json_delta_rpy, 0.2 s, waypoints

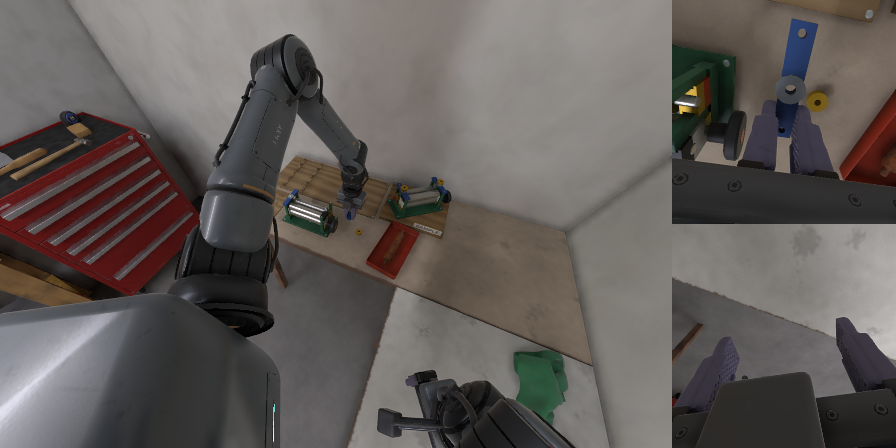R 319 24 243, 0 0 -100, 0 -100 0, 94. L 308 626 83, 0 0 -100, 84 -54 0, 17. Base. Head 82 52. Camera 171 74 754, 9 61 -79, 99 -14 0

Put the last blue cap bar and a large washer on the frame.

{"right": {"position": {"x": 0.1, "y": 0.0, "z": 0.0}}, "left": {"position": {"x": -13.1, "y": -0.1, "z": 47.0}, "rotation": {"roll": -0.1, "pitch": 0.2, "yaw": 0.0}, "grip": 0.00}, "base": {"forward": -0.1, "left": 0.0, "turn_left": 0.0}, "head": {"pan": -0.1, "tilt": 0.0}}
